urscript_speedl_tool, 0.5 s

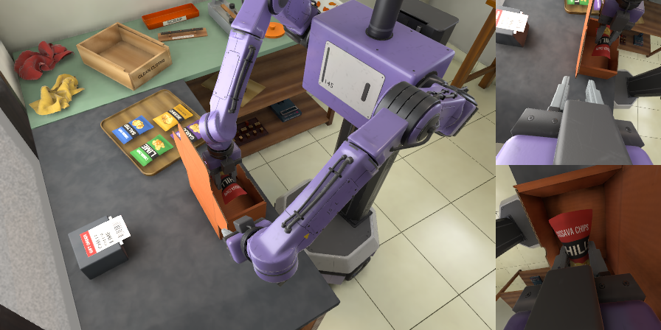R -68 833 604, 3 100 -7, -87 0 -49, 37. L -30 723 384, -36 72 60, 86 1 51, 34. Base. Camera 934, 0 78 62, 100 0 0

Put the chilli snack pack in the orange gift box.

speedl(in_tool([0.001, 0.003, 0.123, 0.00, -0.01, 0.00]), a=5) # right
rq_move(10) # right
speedl(in_tool([0.000, 0.000, 0.000, 0.00, 0.00, 0.00]), a=5) # left
rq_move(163) # left
set_base([0.000, 0.000, 0.000])
